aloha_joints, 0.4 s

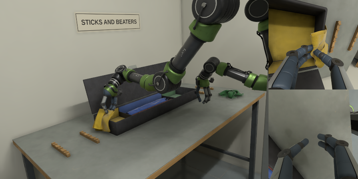R joints -13 -23 135 -18 -76 -154, 366 -191 887, 0 0 -100, -97 25 0, 24, tips 0 -21 146, 12 20 146, -12 20 147. L joints -4 34 64 -58 -98 -94, 665 308 906, 0 29 -96, 0 96 29, 0, tips 0 9 144, 12 -5 147, -12 -5 146. Torso joints 636. Base. Camera -286 959 1295, 72 -65 -24, -68 -73 -8
[-0.078, 0.593, 1.121, -1.005, -1.714, -1.645, 0.00, 0.000, 0.009, 0.144, 0.012, -0.005, 0.147, -0.012, -0.005, 0.146, -0.220, -0.399, 2.353, -0.312, -1.323, -2.689, 0.19, 0.000, -0.021, 0.146, 0.012, 0.020, 0.146, -0.012, 0.020, 0.147, 0.636, 0.000, 0.000, 0.000]

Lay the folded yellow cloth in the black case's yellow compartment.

[-0.131, 0.602, 1.042, -1.050, -1.721, -1.564, 0.00, 0.000, -0.019, 0.128, 0.012, 0.018, 0.134, -0.012, 0.017, 0.134, -0.220, -0.399, 2.353, -0.312, -1.323, -2.689, 0.19, 0.000, -0.021, 0.146, 0.012, 0.020, 0.146, -0.012, 0.021, 0.147, 0.636, 0.000, 0.000, 0.000]
